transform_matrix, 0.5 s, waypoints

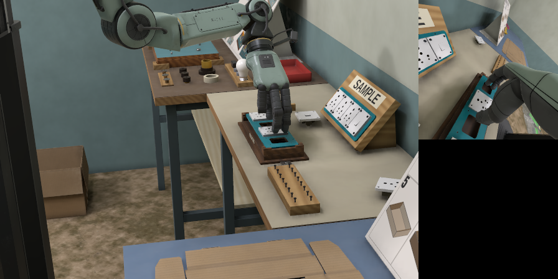R 515 182 69, -1 0 -100, 26 -97 0, 76, tips 19 8 149, 31 104 150, 8 103 150, -13 49 79. Base. Camera 528 -1388 619, -10 93 -36, 99 9 -4
matrix: 0.966 0.258 -0.013 0.515 0.258 -0.966 -0.002 0.182 -0.013 -0.001 -1.000 0.069; gripper: 0.076; thumb: 0.019 0.008 0.149; index: 0.031 0.104 0.150; middle: 0.008 0.103 0.150; ring: -0.013 0.049 0.079
base: 0.000 0.000 0.000

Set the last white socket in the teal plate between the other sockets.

matrix: 0.701 0.713 -0.004 0.643 0.713 -0.701 -0.003 0.030 -0.005 -0.001 -1.000 0.086; index: 0.031 0.103 0.150
